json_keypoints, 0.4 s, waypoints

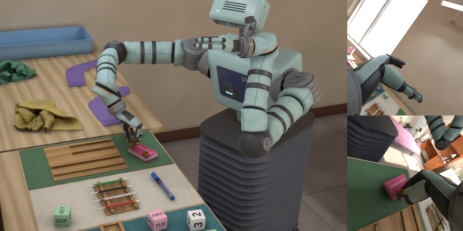R 511 -155 49, 0 -1 -100, -32 95 -1, 6, tips 13 26 104, 13 52 105, 6 38 53. L 458 76 449, 52 -85 -1, -84 -51 -20, 81, tips 13 10 103, 18 -89 104, 3 -89 105. Base. Camera 1491 948 868, -66 -61 -44, -70 72 4
{"right": {"points": [511.0, -154.5, 168.8, 515.1, -167.6, 48.9, 506.7, -142.8, 48.7], "thumb": [13.5, 26.1, 104.2], "index": [13.2, 52.3, 105.4], "middle": [5.7, 37.6, 52.9]}, "left": {"points": [395.2, 178.4, 450.2, 416.2, 50.5, 439.3, 500.2, 102.1, 459.1], "thumb": [12.7, 10.2, 103.3], "index": [17.8, -89.0, 104.3], "middle": [3.4, -89.5, 105.3]}, "base": [0.0, 0.0, 0.000]}

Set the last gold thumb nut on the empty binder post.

{"right": {"points": [510.4, -155.1, 161.5, 513.6, -165.3, 41.5, 507.1, -146.4, 41.4], "thumb": [14.6, 35.8, 101.4], "index": [14.8, 42.3, 102.4]}, "left": {"points": [395.3, 178.5, 450.1, 416.2, 50.5, 439.3, 500.2, 102.1, 459.1]}, "base": [0.1, 0.0, 0.000]}
